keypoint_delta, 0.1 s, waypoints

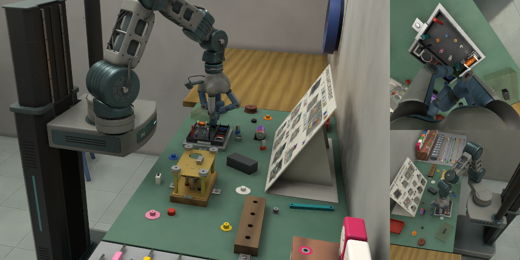R 78 556 1377, 6 100 -2, 23 0 97, 20, tips 0 -19 158, -23 0 98, 0 20 158, -21 0 124. Base. Camera 617, 1 40 92, 100 -2 0

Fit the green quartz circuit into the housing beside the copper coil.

R502506503500499510494500482t500504498i500500500m500493497r500500500 B500500500
